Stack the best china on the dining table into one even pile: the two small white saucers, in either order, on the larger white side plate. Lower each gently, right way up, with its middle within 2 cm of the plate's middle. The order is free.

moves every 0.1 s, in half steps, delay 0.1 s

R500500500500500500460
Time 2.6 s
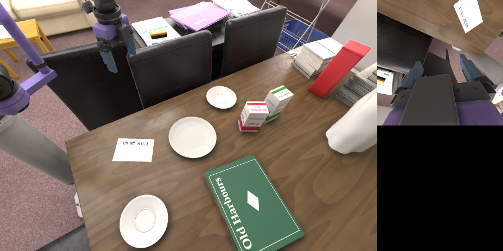C555 R449592380500600500457500410094e403500345

R511508508502502497460
R530518519507506493460
R550530530511510488500
R568538539515514486460
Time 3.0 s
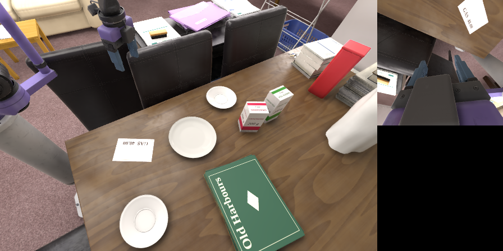C555 R454594383504600503455505411056e405501346

R577544543517516483463
R582548544518518481500
R586552542520520480500
R586554537521520478500
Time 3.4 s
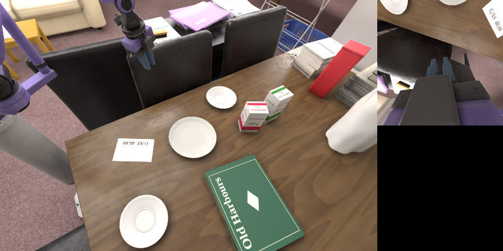C555 R471605392517597515445522419017e416506353

R584554533521520478500
R585554529521520478500
R583554525521520478500
R580554518521520478500
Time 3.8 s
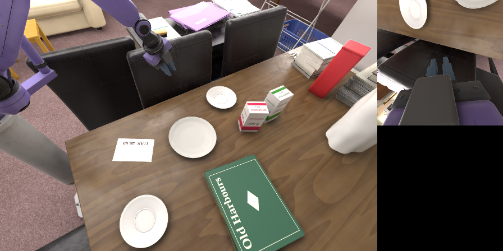C555 R489617399535590525439542433017e428515359

R576552510521520478500
R573552505522520476500
R568552502520520475500
R562552495519520477500
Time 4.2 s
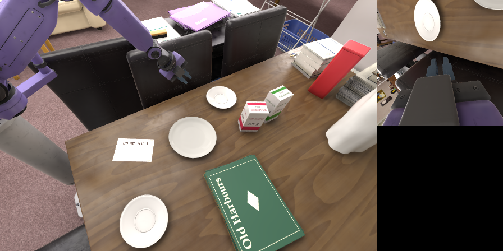C555 R506629401553578531439562450017e438529361

R557552489519520477500
R550550484520518475500
R544546480519518477500e528568503
R536542477518516478500
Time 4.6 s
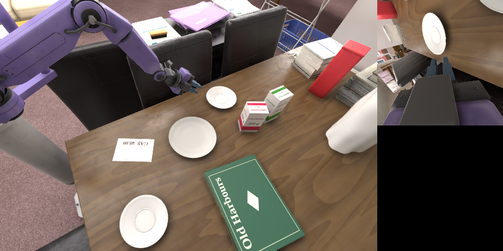C555 R518640399571563533445578469017e445545361

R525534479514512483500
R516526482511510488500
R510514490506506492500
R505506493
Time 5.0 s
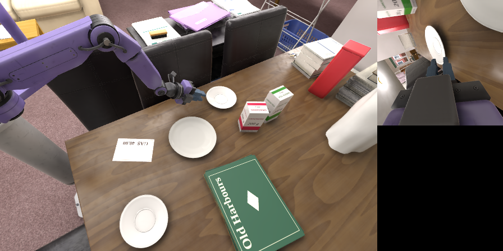C555 R522647395580551532452586481017e449557361

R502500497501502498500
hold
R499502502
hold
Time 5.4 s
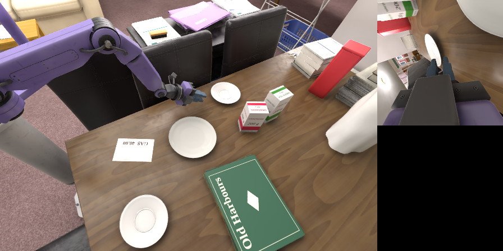C555 R523647394581550531453587483017e449559361

hold
R502500501
R509502509
R516504519
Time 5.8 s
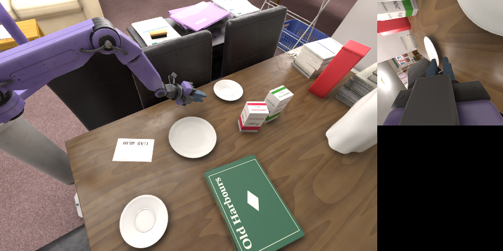C555 R523647394581550531453587482017e449559361

R523506529501500498500
R529506535
R530508534500500497500
R523508529
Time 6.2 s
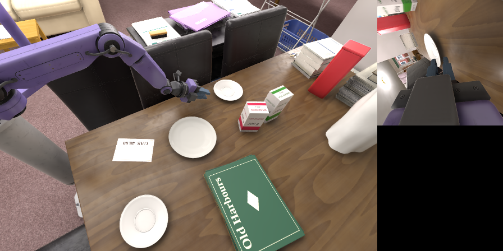C555 R529648401581549531454587483017e450564364

R517510517501500498500
R513514509502500497500
R518522506
R523526509
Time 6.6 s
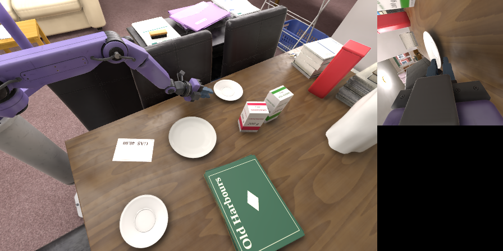C555 R533651404582547531456588483017e450570366

R527522510
R528514513
R529506511
R525502510
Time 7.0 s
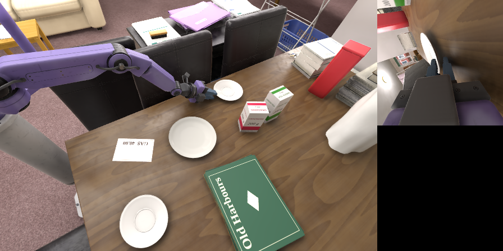C555 R539656407582547531456588483017e451579367

R514502505
R503502502500500500483
hold
hold
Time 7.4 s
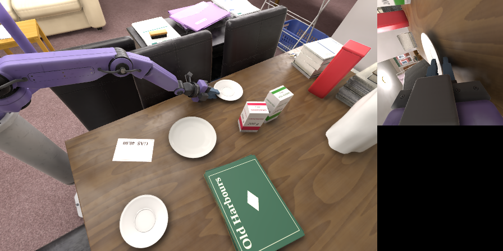C555 R541656408582547531456588483017e451583367

hold
hold
hold
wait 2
R498490496
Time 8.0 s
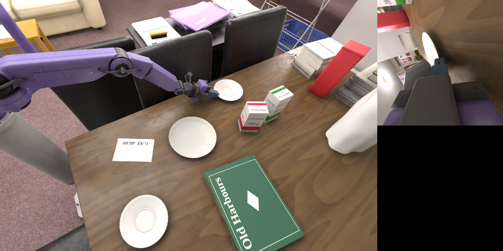C555 R542655408583546531457589483001e451583367

R494472491
R485452480
R476440465500502500500
R460450442
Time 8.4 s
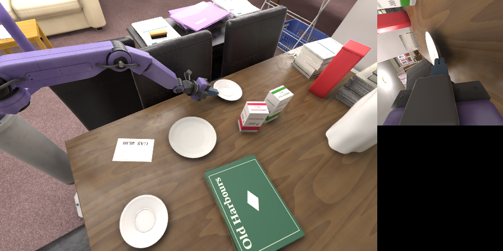C555 R540650406582547531456588483001e451574366

R446468424501504498500
R440486413501506498500
R438494411
R438498411500504500500
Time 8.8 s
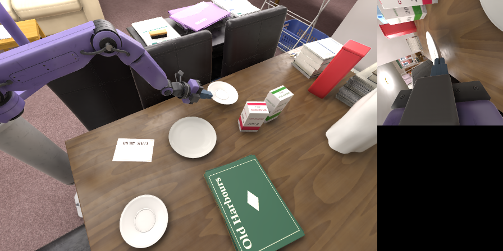C555 R529642390583547529456588485001e450558358

R438500411500506500500
R438500411501506498500
R439500410501506498500
R438502411
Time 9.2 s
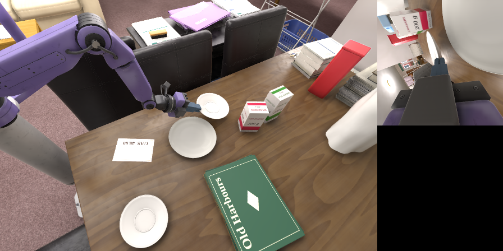C555 R515642371584547526455588486001e449551348

R438506414500504500500
R443510418500506500500
R449514427
R459514441500504497500
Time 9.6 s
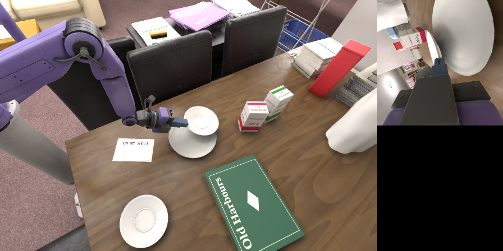C555 R502644352585547523454588488001e449549338

R470512459
R485506480
R496502492500500500500
hold
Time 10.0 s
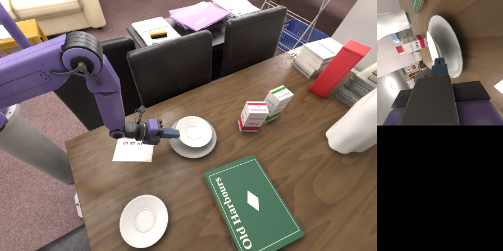C555 R495646343586547522455588488001e449552331

hold
R507506497
R511514498501500498500
R508522499
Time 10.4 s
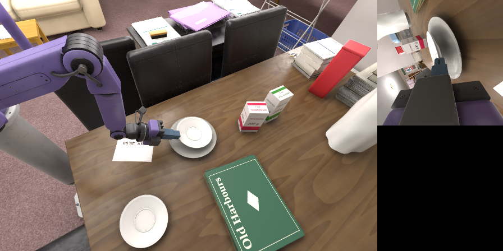C555 R496647342586547522454588488001e450552331

R504522501
R502520501
R500516500500500500512
hold
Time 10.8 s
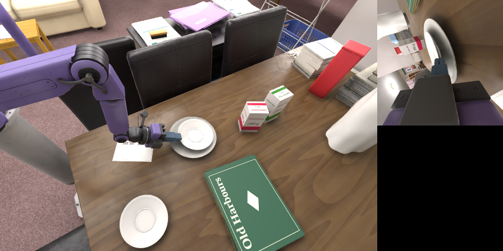C555 R497652342586546522455589489001e451558331

hold
hold
hold
R500500500500500500500
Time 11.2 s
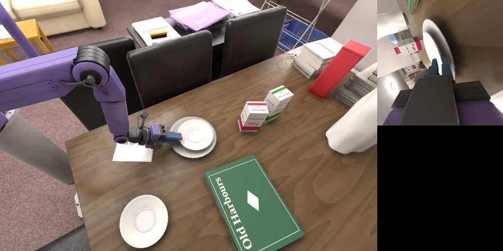C555 R497653342586546522455589489013e451559331

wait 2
R499502502497500510500
R496502499494500523500
R496502499492500529500
R494502498493500530500
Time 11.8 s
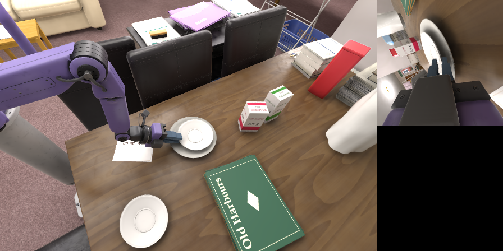C555 R497653342582554521448584487013e451555331

R490500497493500527500
R488498496495500521500
R483492496497500510500
R479484492499500504504
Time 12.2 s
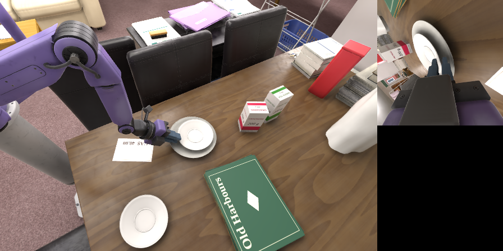C555 R495653342570569518433572483013e449546331

R470474483501502498500
R465464470502504494500
R453460449501508491500
R444464430501512488500
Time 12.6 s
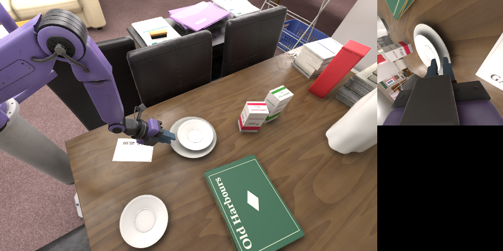C555 R488647338570569517433572484017e447540328

R440478415503514490500
R440490408503516490500
R439496403501518491500
R441500404500516490500
